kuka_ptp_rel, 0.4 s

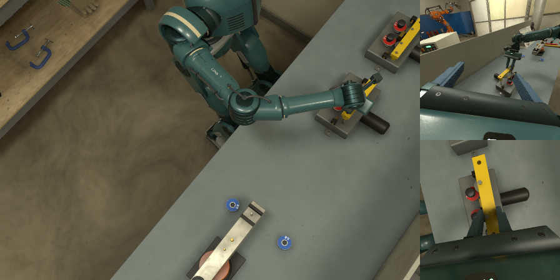R joints 93 17 -95 65 -68 69 -44, 569 -3 143, 0 43 -90, 100 -2 -1, 27. L joints 31 37 34 119 -87 91 -36, 429 323 375, 69 -71 -16, -71 -62 -34, 110. Torso joints 401. Base. Camera 699 -694 1438, -31 22 -93, 77 63 -11

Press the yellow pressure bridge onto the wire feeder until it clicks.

R: PTP_REL {A1 -0.80, A2 -0.84, A3 -0.14, A4 -1.20, A5 -0.12, A6 -0.10, A7 -1.25}
R: GRIP(0.0)
L: PTP_REL {A1 -0.06, A2 -0.03, A3 0.10, A4 -0.15, A5 0.04, A6 0.04, A7 -0.15}
